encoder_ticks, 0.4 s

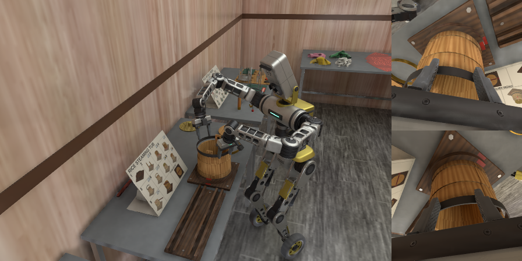R joints 123 47 -125 94 -53 69 -56, 473 -203 200, 0 31 -95, -100 1 0, 61. L joints 95 24 -84 86 -78 82 -28, 476 17 197, -1 -30 -95, 100 -1 0, 61. Torso joints 390. Base. Camera 1234 1122 1117, -41 -77 -50, -87 49 -4
3450,2582,628,3113,1443,2836,1416,61,3124,2318,1089,3027,1160,2986,1730,61,390,0,0,2048

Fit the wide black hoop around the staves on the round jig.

3434,2581,634,3121,1448,2808,1417,60,3109,2314,1090,3033,1156,2957,1733,60,390,0,0,2048
